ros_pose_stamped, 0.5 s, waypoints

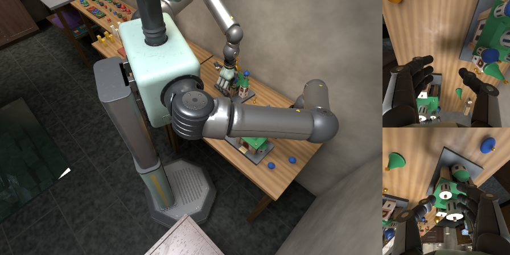R 512 -141 956, -29 21 -93, -62 -78 2, 43, tips 0 -30 145, 23 29 147, 0 30 147, -23 29 146. L 423 175 995, 1 -1 -100, 92 39 0, 52, tips 0 35 145, 23 -34 146, 0 -34 146, -23 -34 146. Base. Camera -33 -574 1865, 16 54 -82, 93 -36 -5
right_pose: {position: {x: 0.5124, y: -0.1406, z: 0.9557}, orientation: {x: -0.928, y: 0.324, z: 0.174, w: 0.052}}
right_gripper: {position: 0.0426}
right_thumb: {thumb_x: 0.0000, thumb_y: -0.0305, thumb_z: 0.1448}
right_index: {index_x: 0.0230, index_y: 0.0289, index_z: 0.1466}
right_middle: {middle_x: 0.0000, middle_y: 0.0298, middle_z: 0.1466}
right_ring: {ring_x: -0.0230, ring_y: 0.0288, ring_z: 0.1462}
left_pose: {position: {x: 0.4229, y: 0.1749, z: 0.9948}, orientation: {x: 0.554, y: 0.832, z: -0.002, w: 0.005}}
left_gripper: {position: 0.0516}
left_thumb: {thumb_x: 0.0000, thumb_y: 0.0351, thumb_z: 0.1445}
left_index: {index_x: 0.0230, index_y: -0.0339, index_z: 0.1464}
left_middle: {middle_x: 0.0000, middle_y: -0.0343, middle_z: 0.1465}
left_ring: {ring_x: -0.0230, ring_y: -0.0345, ring_z: 0.1463}
base: {forward: 0.0000, left: 0.0000, turn_left: 0.000}

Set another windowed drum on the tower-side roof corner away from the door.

right_pose: {position: {x: 0.5203, y: -0.2329, z: 0.9794}, orientation: {x: -0.943, y: 0.332, z: 0.012, w: 0.007}}
right_gripper: {position: 0.0439}
right_thumb: {thumb_x: 0.0000, thumb_y: -0.0313, thumb_z: 0.1446}
right_index: {index_x: 0.0230, index_y: 0.0296, index_z: 0.1465}
right_middle: {middle_x: 0.0000, middle_y: 0.0307, middle_z: 0.1464}
right_ring: {ring_x: -0.0230, ring_y: 0.0294, ring_z: 0.1461}
left_pose: {position: {x: 0.4204, y: 0.3213, z: 0.9917}, orientation: {x: 0.554, y: 0.832, z: -0.012, w: 0.023}}
left_gripper: {position: 0.0535}
left_thumb: {thumb_x: 0.0000, thumb_y: 0.0362, thumb_z: 0.1445}
left_index: {index_x: 0.0230, index_y: -0.0347, index_z: 0.1464}
left_middle: {middle_x: 0.0000, middle_y: -0.0351, middle_z: 0.1465}
left_ring: {ring_x: -0.0230, ring_y: -0.0353, ring_z: 0.1463}
base: {forward: -0.0001, left: 0.0002, turn_left: 0.000}
